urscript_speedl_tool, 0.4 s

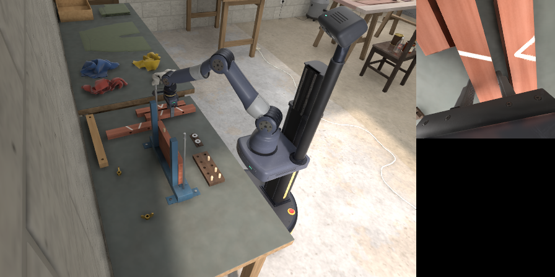R -150 1002 1336, 0 100 0, -42 0 91, 44. Base. Camera 1789, 5 67 75, 100 -7 0

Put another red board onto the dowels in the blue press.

speedl(in_tool([-0.021, -0.074, -0.146, -0.25, 0.18, -0.28]), a=5)
rq_move(174)
set_base([0.000, 0.000, 0.000])
